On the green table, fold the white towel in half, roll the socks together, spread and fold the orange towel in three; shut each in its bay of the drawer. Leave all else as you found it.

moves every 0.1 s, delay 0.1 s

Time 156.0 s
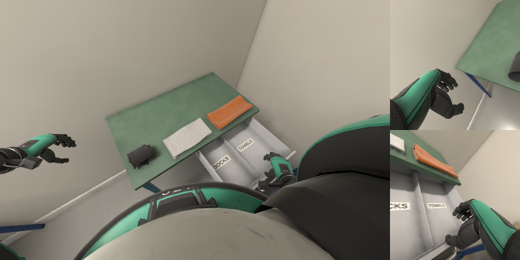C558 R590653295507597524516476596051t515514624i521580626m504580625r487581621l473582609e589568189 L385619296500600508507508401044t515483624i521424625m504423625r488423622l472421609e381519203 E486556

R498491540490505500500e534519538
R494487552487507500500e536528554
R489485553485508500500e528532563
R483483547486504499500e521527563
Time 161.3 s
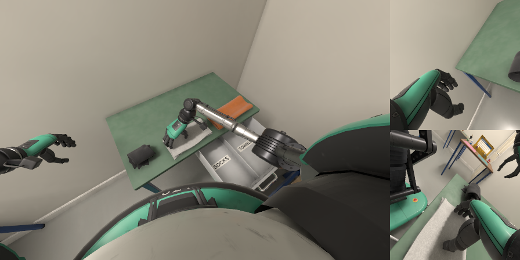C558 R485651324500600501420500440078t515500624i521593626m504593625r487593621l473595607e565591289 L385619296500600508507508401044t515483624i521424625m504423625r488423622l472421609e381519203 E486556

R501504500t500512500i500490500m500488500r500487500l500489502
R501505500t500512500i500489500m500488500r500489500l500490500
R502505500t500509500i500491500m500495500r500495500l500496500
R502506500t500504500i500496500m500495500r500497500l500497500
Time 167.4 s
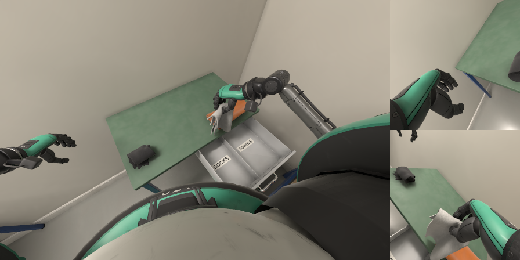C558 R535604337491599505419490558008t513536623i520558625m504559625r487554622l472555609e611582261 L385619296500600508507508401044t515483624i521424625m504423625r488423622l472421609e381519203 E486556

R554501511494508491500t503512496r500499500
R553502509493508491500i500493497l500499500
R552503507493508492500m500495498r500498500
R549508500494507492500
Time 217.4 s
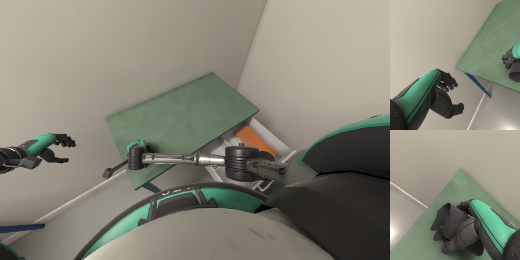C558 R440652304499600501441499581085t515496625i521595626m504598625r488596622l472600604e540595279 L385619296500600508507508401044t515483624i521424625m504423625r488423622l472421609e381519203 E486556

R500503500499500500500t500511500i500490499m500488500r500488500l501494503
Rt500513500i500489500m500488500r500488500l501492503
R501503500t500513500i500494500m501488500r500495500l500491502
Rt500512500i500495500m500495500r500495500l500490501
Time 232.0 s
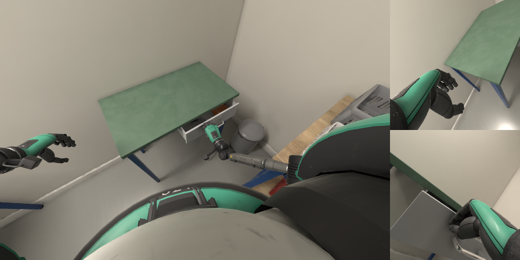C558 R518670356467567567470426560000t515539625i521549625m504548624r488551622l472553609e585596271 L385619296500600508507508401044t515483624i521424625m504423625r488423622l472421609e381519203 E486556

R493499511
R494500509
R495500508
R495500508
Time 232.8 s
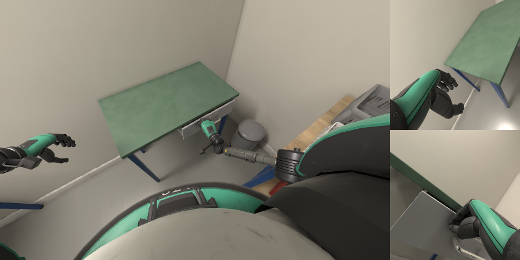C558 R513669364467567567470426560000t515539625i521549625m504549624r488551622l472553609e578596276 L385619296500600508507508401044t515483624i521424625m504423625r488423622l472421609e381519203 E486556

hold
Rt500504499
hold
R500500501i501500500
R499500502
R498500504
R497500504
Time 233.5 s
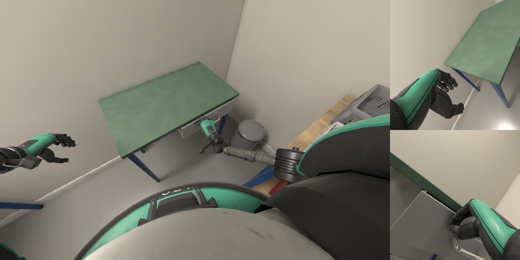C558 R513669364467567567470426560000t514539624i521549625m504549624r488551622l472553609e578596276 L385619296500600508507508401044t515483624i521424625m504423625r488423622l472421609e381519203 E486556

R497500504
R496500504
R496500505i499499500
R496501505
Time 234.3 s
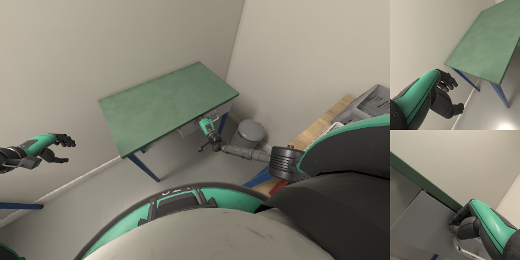C558 R511670367467567567470426560000t514538625i521547625m504547624r488551622l472553609e574596278 L385619296500600508507508401044t515483624i521424625m504423625r488423622l472421609e381519204 E486556

hold
hold
hold
hold
R512493483i501501500
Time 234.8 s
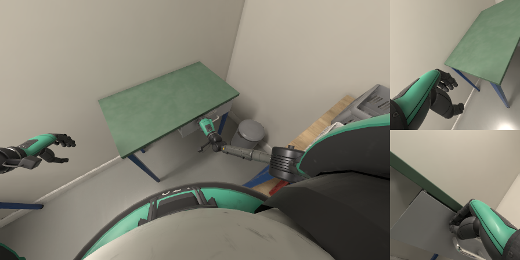C558 R512670367467567567470426560000t514539624i521549625m504549624r488551622l472553609e575596278 L385619296500600508507508401044t515483624i521424625m504423625r488423622l472421609e381519203 E486556

R524485465t501499499i501509502m500506501r500505500l499505500
R533482455t501492500i501512501m500512502r500511500l500508500
R530482457t501489500i501515501m500512500r500509500l500511500
R519489472i500513500m500510500r500509500
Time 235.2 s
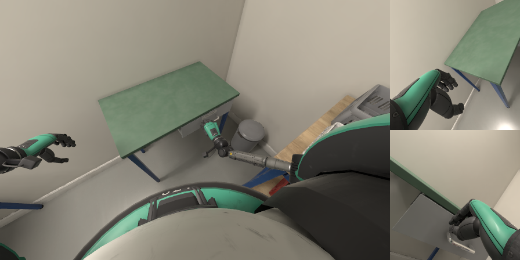C558 R519665355467567566470426560001t515538624i521554627m504554625r488556622l472557609e590594269 L385619296500600508507508401044t515483624i521424625m504423625r488423622l472421609e381519203 E486556

R506496489i499506499l500506500
Rt500499500i499502499
Ri500499499
R502498498499500500500t500499500i500502500m500502500r500502500l500503500
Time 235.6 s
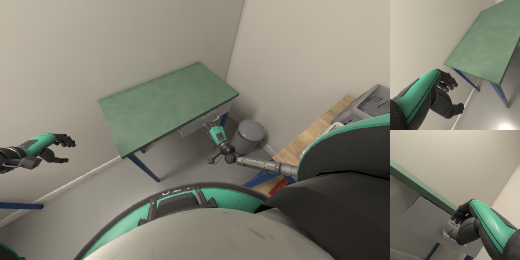C558 R524662348467567566470426560021t515529624i521565626m504564625r488565622l472566609e598591266 L385619296500600508507508401044t515483624i521424625m504423625r488423622l472421609e381519203 E486556

R506486488493502497500t500493500i500507500m500508500r500508500l500508500
R510473477487504494500t500487500i500513500m500513500r500511500l500513500
R510465470484505492500t500483500i500516500m500515500r500512500l501513500
R508466471484504492500t500482500i500517500m500517500r500514500l501514500e532472490
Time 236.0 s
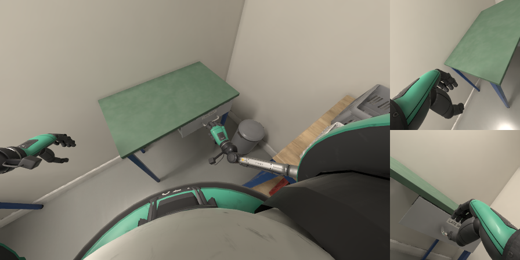C558 R526657343472574561469433568033t515523624i521571626m504572625r488572622l472574610e605587261 L385619296500600508507508401044t515483624i521424625m504423625r488423622l472421609e381519203 E486556

R504479481489502495500t500487500i500513500m500513500r500514500l501510500
R501492493i500507500
Rl500504499
hold
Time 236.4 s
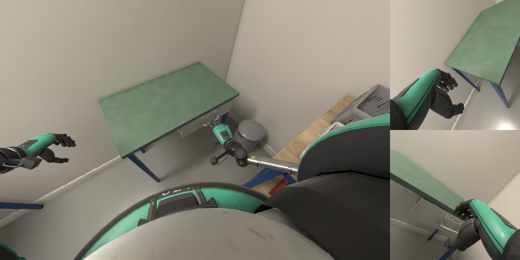C558 R529648335480585549468447578068t515505624i521589626m504589626r488588622l473588610e614579259 L385619296500600508507508401044t515483624i521424625m504423625r488423622l472421609e381519203 E486556

hold
hold
hold
hold
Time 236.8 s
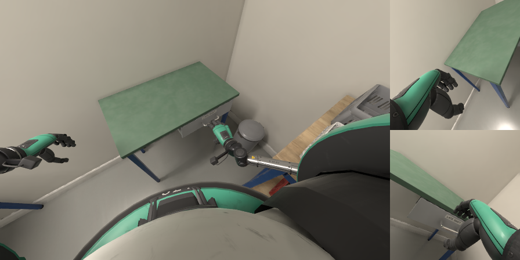C558 R529648335480585549468447578070t515504624i521589626m504589626r488589622l473592608e613579259 L385619296500600508507508401044t515483624i521424625m504423625r488423622l472421609e381519203 E486556

hold
hold
hold
hold
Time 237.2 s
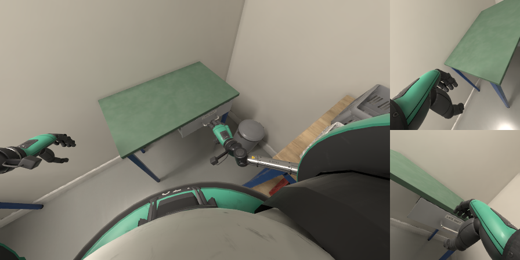C558 R529648335480585549468447578070t515504624i521589626m504589626r488589622l473592608e613579258 L385619296500600508507508401044t515483624i521424625m504423625r488423622l472421609e381519203 E486556

hold
R500500500
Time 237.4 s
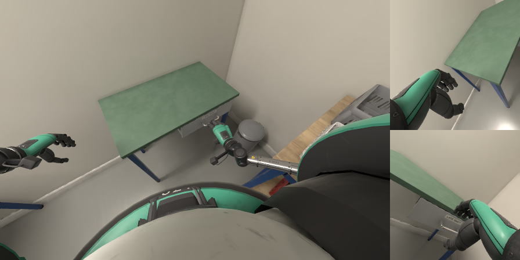C558 R529648335480585549468447578070t515504624i521589626m504589626r488589622l473592608e613579259 L385619296500600508507508401044t515483624i521424625m504423625r488423622l472421609e381519203 E486556

done
